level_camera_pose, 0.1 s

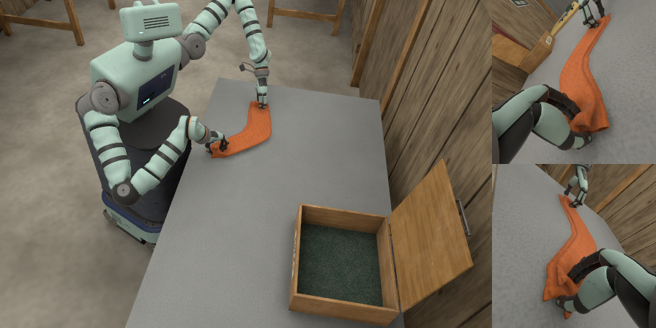R -59 1035 1010, 5 100 4, 86 -6 51, 31, tips 13 17 104, 18 60 105, 3 61 105. L 113 1036 1293, 1 100 -6, -21 6 98, 31, tips 13 -17 104, 18 -60 106, 4 -60 105. Base. Camera 1049, 4 74 67, 100 -5 0
R485759502505600504586494551031t500500500i500500500m500500500 L528759573501600494479506598031t500500500i500500500m500500500 B500500500

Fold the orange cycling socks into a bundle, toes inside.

R486759503505600504586494551023t500504500i500495500m500495500 L529759572501600494479506598023t500496500i500506500m500504500
